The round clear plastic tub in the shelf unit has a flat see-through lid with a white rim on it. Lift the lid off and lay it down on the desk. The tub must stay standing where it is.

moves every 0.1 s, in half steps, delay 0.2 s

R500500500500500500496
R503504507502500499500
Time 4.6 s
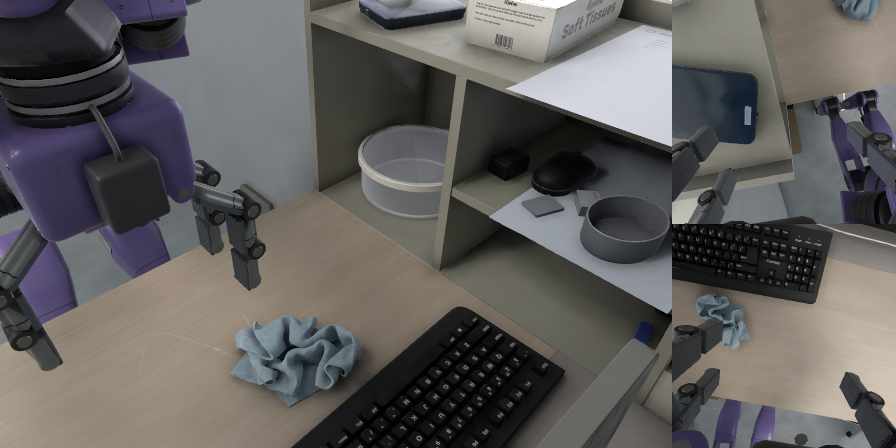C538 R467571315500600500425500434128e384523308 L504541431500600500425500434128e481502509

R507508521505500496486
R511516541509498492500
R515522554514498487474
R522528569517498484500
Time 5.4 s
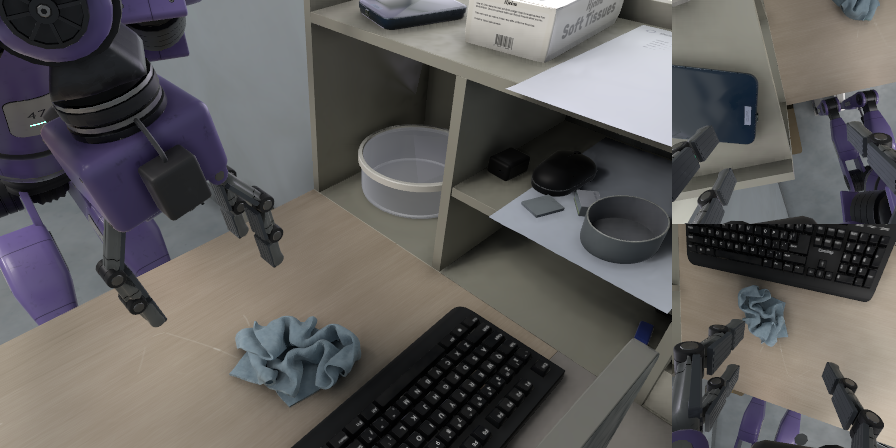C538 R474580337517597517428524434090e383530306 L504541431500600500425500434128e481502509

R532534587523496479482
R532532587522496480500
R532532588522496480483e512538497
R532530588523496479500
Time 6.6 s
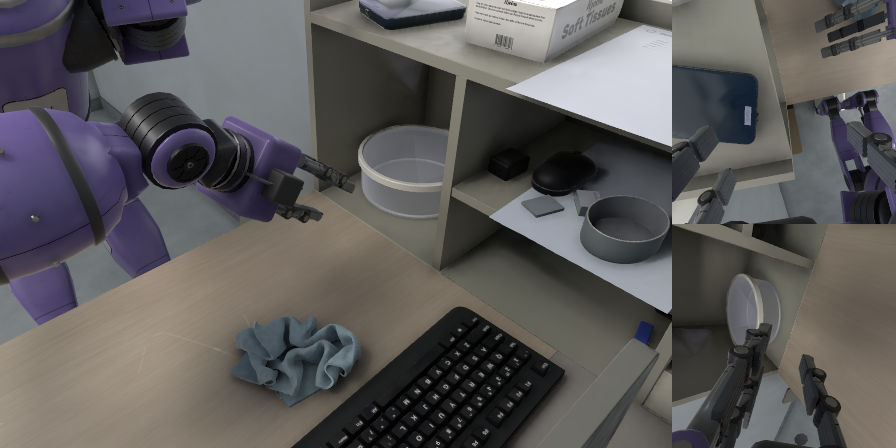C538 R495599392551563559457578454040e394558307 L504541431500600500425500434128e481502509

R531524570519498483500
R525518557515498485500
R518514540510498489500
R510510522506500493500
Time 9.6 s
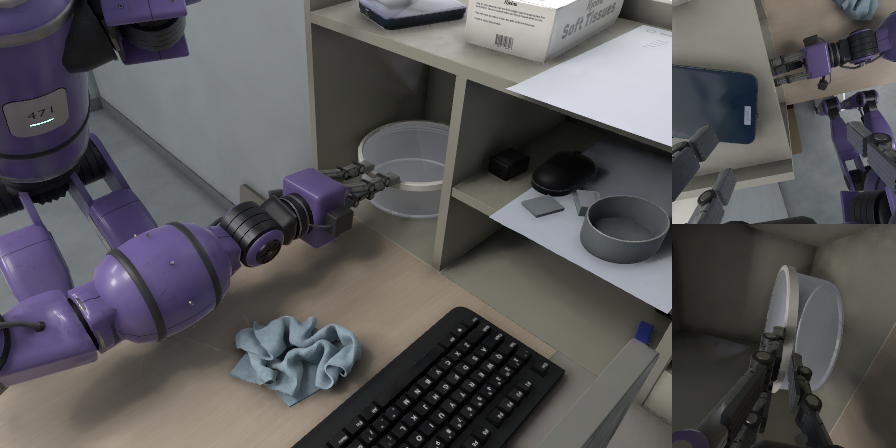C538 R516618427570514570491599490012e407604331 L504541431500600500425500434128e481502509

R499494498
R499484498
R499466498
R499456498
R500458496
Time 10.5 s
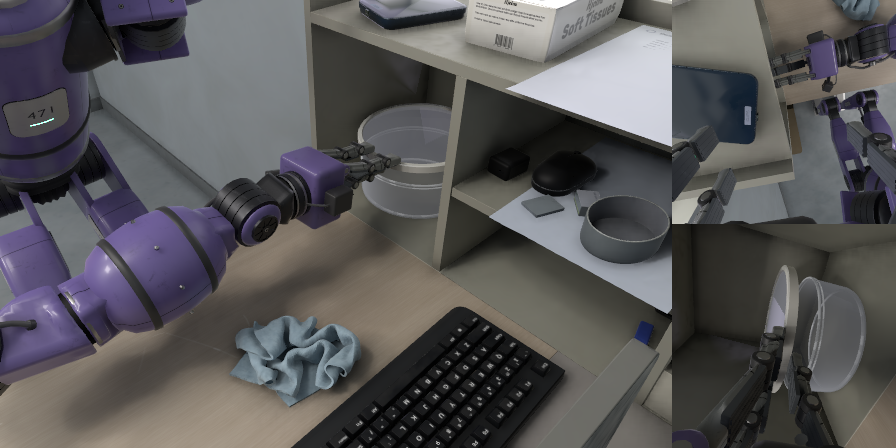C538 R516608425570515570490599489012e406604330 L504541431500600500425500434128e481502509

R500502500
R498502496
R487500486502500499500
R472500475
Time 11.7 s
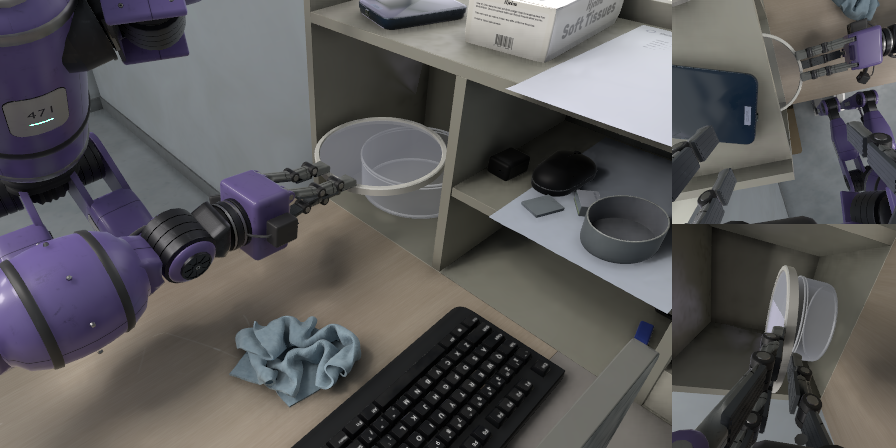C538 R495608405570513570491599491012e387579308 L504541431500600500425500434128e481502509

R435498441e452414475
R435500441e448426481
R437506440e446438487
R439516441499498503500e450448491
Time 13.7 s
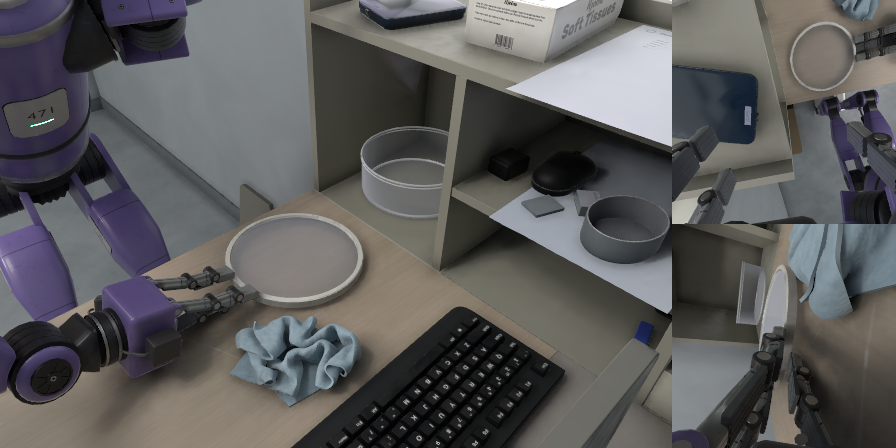C538 R464630377567529568480596480011e369556300 L504541431500600500425500434128e481502509

hold
hold
hold
hold
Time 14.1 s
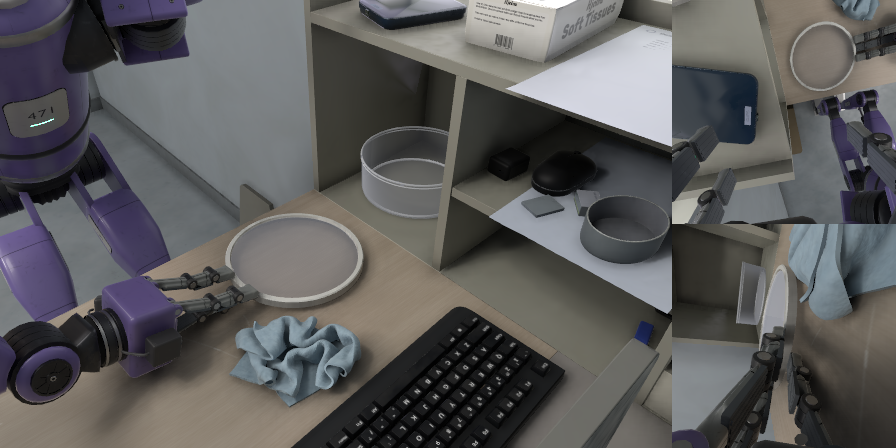C538 R464630377568529568480596480012e369556300 L504541431500600500425500434128e481502509

R503500501497500503500
R503496503488500512500
R502492505478500520500
R498492501474500525503
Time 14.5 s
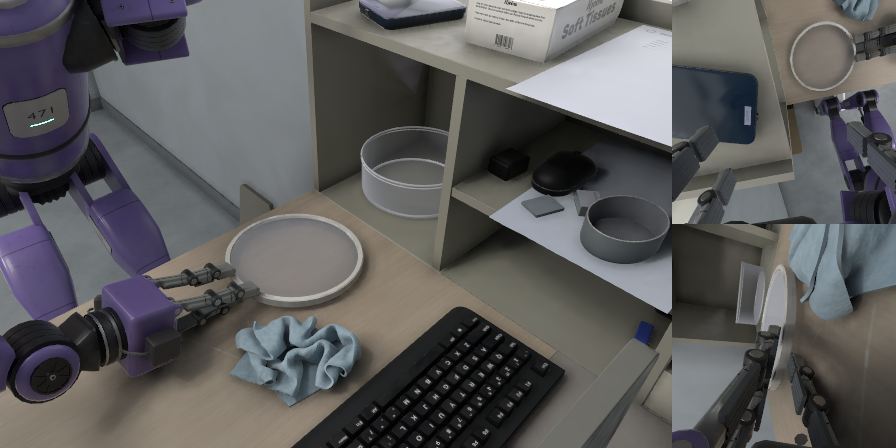C538 R464630377567532567478595478021e370554300 L504541431500600500425500434128e481502509

R493492494476500524523
R487484486480500520500
R484468483486500513540
R483446481491500508540
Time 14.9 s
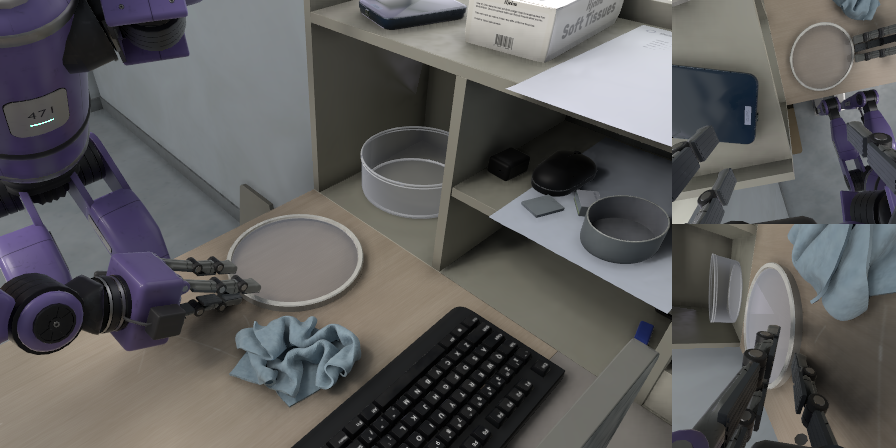C538 R463628377560552561464586463022e373543302 L504541431500600500425500434128e481502509

R484430483492500508540
R485426487495500504540
R486434489499498503538e489408540
R489452490
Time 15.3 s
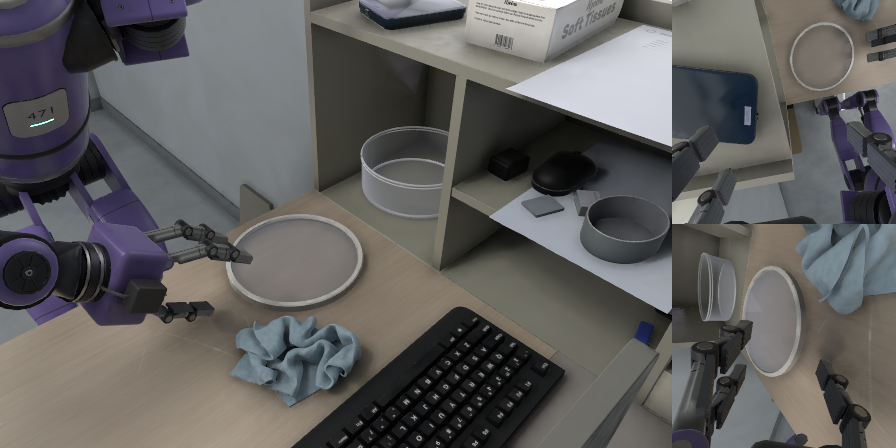C538 R459618373557561555457579457090e374520307 L504541431500600500425500434128e481502509

R492472492
R497488497
hold
hold
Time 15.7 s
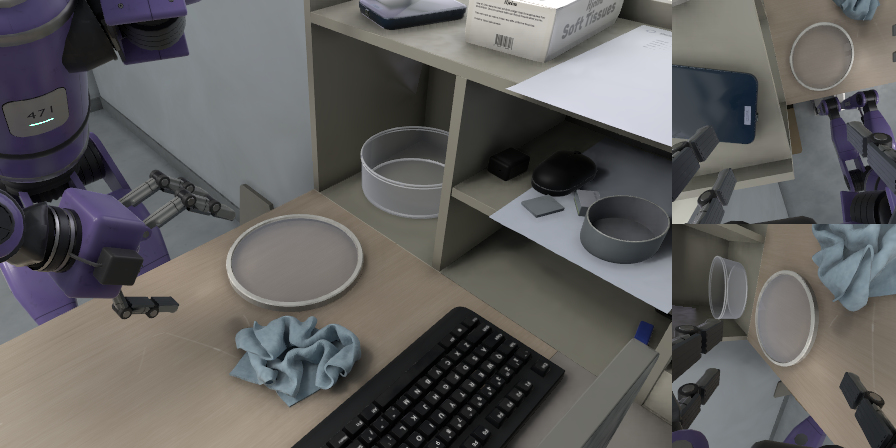C538 R457606370556562555456578456128e372504314 L504541431500600500425500434128e481502509

hold
hold
hold
hold
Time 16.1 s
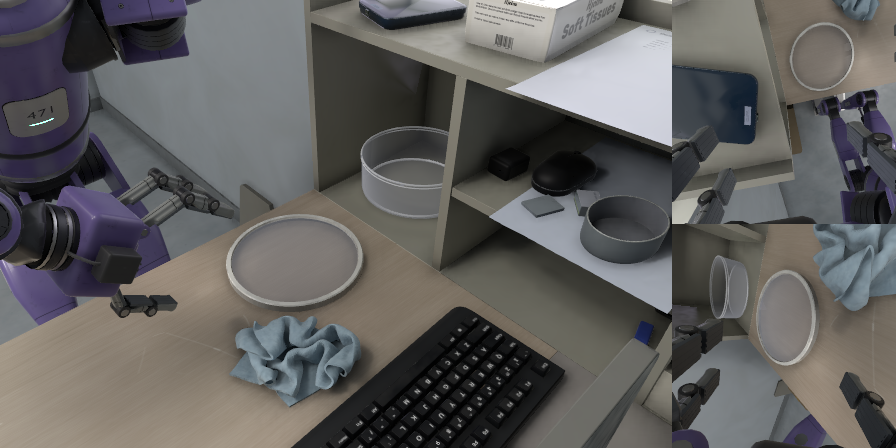C538 R457606370555562556456578456128e372504314 L504541431500600500425500434128e481502509

hold
hold
hold
hold
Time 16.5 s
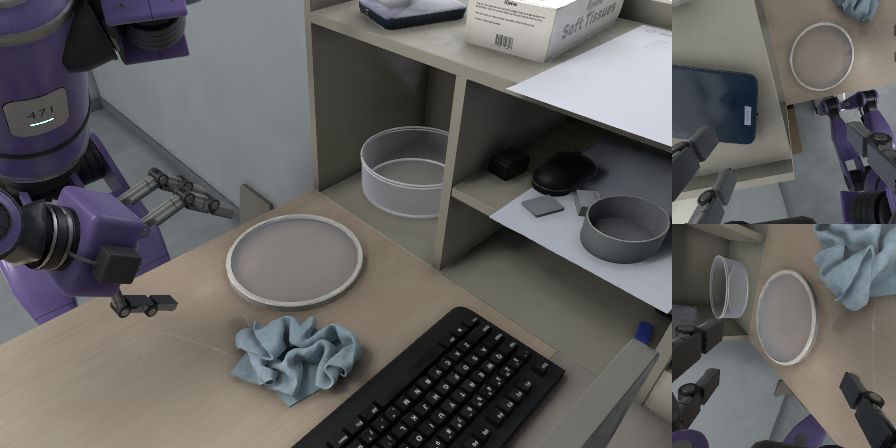C538 R457606370555562556456578456128e372504314 L504541431500600500425500434128e481502509

done
